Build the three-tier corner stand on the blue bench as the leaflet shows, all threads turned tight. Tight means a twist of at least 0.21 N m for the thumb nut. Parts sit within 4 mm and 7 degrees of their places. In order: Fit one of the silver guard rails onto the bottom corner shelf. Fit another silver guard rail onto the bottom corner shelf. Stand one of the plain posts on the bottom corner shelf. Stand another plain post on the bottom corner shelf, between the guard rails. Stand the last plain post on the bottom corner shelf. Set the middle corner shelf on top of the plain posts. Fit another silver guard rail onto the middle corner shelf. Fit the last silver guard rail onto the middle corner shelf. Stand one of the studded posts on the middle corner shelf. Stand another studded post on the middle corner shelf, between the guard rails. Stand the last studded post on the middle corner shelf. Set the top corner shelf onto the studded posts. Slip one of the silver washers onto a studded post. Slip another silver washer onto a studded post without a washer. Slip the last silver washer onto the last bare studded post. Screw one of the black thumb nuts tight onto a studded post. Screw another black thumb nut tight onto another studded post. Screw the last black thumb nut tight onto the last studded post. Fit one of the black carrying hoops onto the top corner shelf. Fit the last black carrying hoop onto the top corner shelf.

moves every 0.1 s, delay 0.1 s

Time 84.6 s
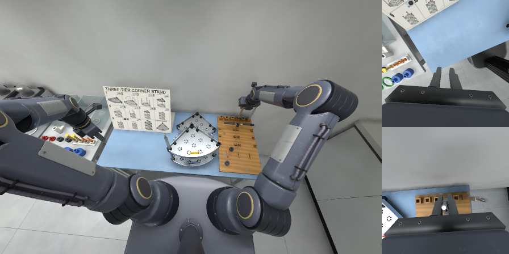C557 R589658393504590542600500492011e587559305 L390641324500600500582500443019e420535269

R463470482500488500500
R453472477500485500500
R448473475500484500500e497482478
R445473473499483501500e497484479
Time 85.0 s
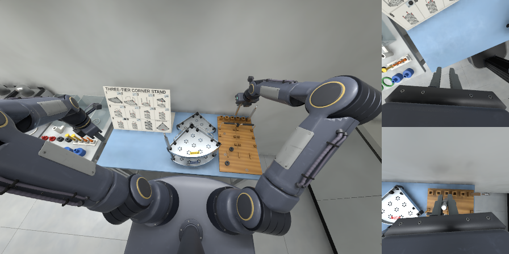C557 R576646387498590543600499507011e584550296 L390641324500600500582500443019e420535269

R446473473499483501500e495485481
R446473473500483500500e494486482
R445473472500482500500e494488484
R445473472500482500500
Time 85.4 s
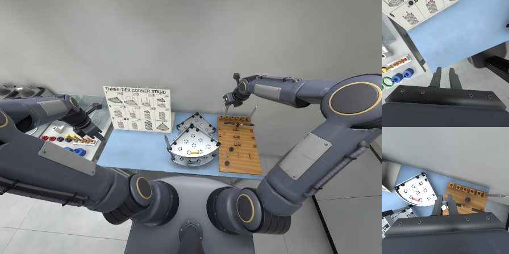C557 R552635376487591541595500531011e582543287 L390641324500600500582500443019e420535269

R446474473500483501500
R445474472499483501500
R447474473499483500500
R445475472500482500500
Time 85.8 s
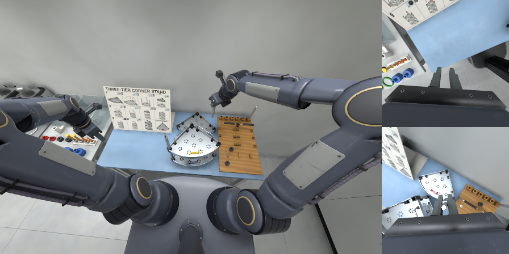C557 R529624364477591536584500554011e579539282 L390641324500600500582500443019e421535269

R447479473500483500500
R454490476500485500500
R464503481500488501500
R480516488500493501500
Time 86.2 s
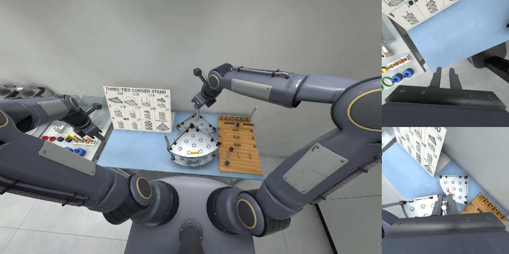C557 R507616354470591529569499573011e575537282 L390641324500600500582500443019e421535269

R493521495
R500514498
R501505498
hold
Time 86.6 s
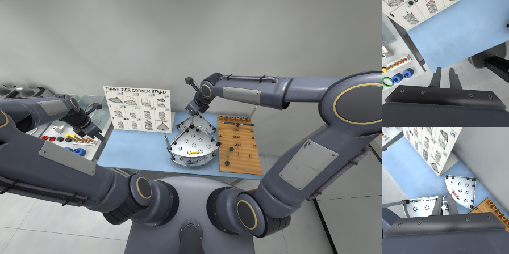C557 R502623351468591527564500577011e573539285 L390641324500600500582500443019e421535269

R501499499
hold
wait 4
R502499499
hold
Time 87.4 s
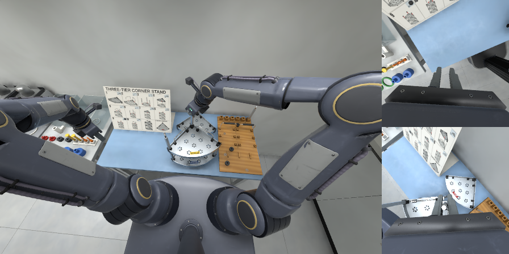C557 R502623351468591527564500577011e573539285 L390641324500600500582500443019e421535269

hold
hold
R500504499
R500510499
R500516499
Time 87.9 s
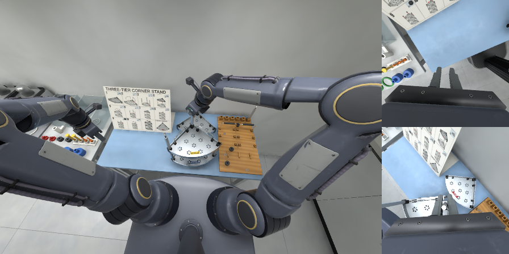C557 R502623351468591527564500577011e573539286 L390641324500600500582500443019e421535269

R501518499
R501512499
R501504498
hold
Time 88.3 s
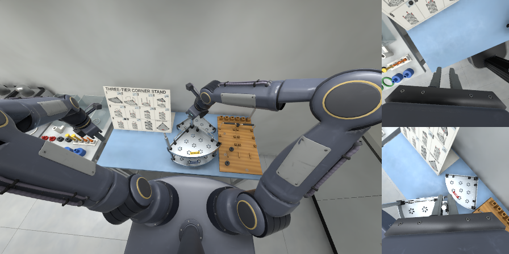C557 R502630351467591527564500577011e572540288 L390641324500600500582500443019e421535269

hold
R501500499500500500517
hold
hold
hold
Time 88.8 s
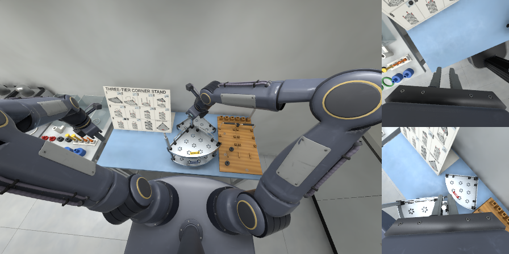C557 R502630351468590527564500577011e572540288 L390641324500600500582500443019e421535269

hold
hold
R501496499
R506483495
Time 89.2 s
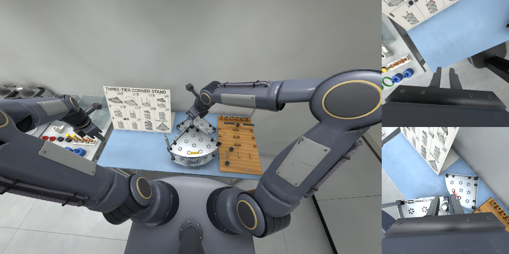C557 R502630351468591527564500577028e572540288 L390641324500600500582500443019e421535269

R512468490
R517459486
R520457486500501500500
R529469494500504500500
